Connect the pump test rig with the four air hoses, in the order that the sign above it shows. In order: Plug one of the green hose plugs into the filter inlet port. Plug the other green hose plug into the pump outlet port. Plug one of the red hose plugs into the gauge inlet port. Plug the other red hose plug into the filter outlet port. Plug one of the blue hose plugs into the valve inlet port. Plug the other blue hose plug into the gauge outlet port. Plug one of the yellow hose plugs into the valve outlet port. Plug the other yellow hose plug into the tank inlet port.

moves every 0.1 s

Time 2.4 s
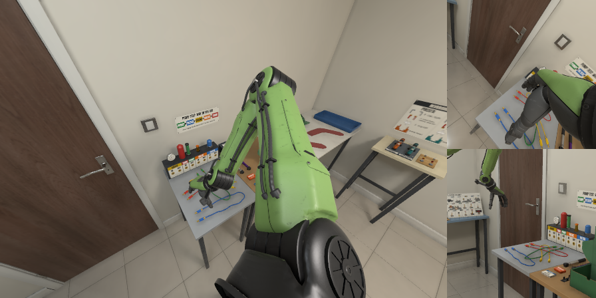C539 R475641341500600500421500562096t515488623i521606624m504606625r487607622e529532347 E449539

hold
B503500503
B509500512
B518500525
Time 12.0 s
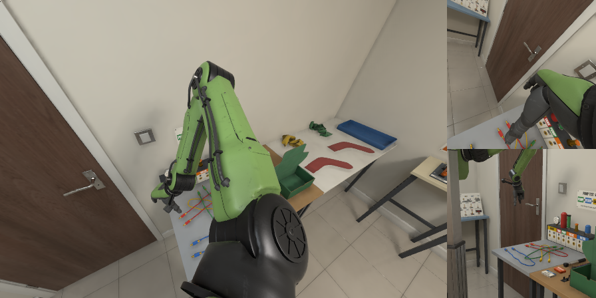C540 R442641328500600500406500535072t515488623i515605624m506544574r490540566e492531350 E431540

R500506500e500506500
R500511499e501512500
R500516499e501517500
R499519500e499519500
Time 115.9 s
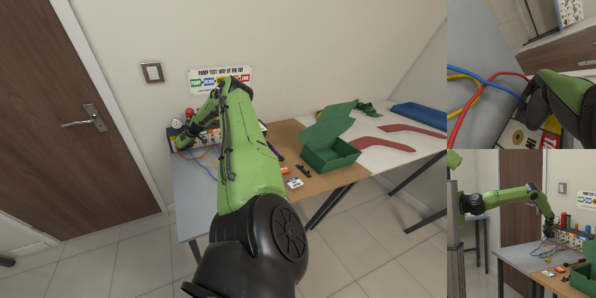C540 R448634411501585553408521467000t518537606i519555608m507545563r490543556e506540354 E431540

R501491497497498504500t500502497i500498496m500499505r500498505
R502485495495497507500t500493500i499509498m500500506r500497507
R504480492492495511500t500489502i499511499m500499505r500499505
R507480489490494514500i499510501m500500502r500499505
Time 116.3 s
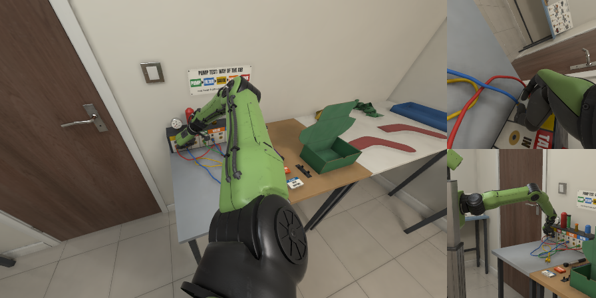C540 R448629409491588546408510461006t518532606i518562607m507544569r490541562e513541355 E431540

R508485489490495515500t499495500m499500505
R507490490491496514500i500501500
R504495492494497509500t500500499m500500504r500500501
R501498496
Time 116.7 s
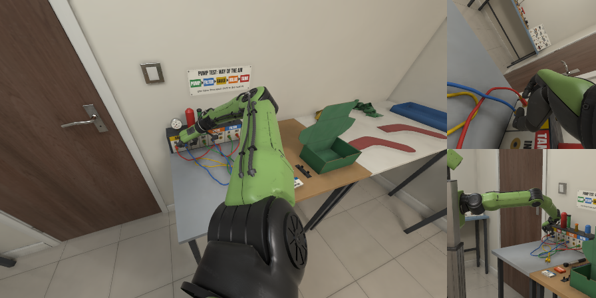C540 R450625404471590533411488456013t517527606i518567608m506544574r490540566e525548354 E431540

hold
hold
hold
R501497500e501497500
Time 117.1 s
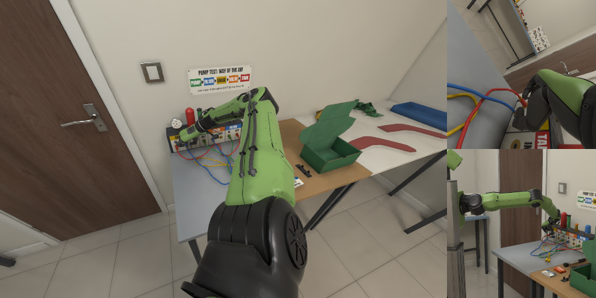C540 R450624404471590533411488456013t517527606i518567608m506544574r490540566e525548354 E431540

R501493500e501493500
R500488499e501488500
R500483499e501483500
R500478499e500479500
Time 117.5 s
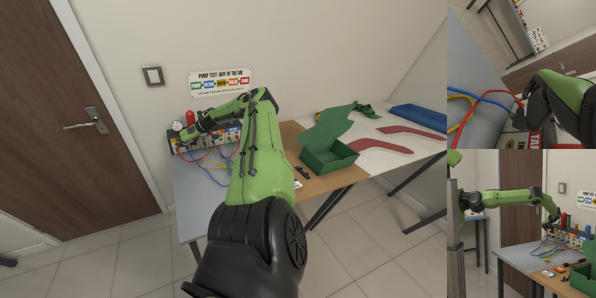C540 R450625404471590533411488456013t518527606i518567608m506544574r490540566e525547354 E431540

R500475499e500477500
R500471499e499476500
R500472500e499476500
R500474499e500477500
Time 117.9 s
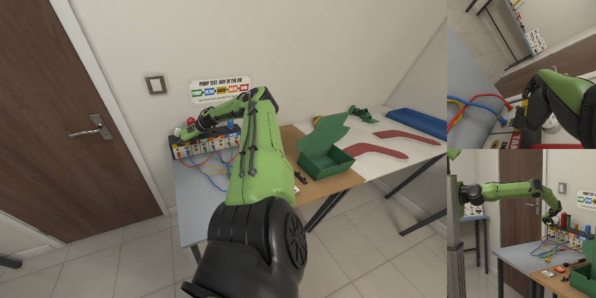C540 R450623405471590532412487455013t518527606i518567608m506544574r490540566e525547354 E431540

R501477499e500478500
R501475499e500478500
R501476499e500478500
R500476498e500478500
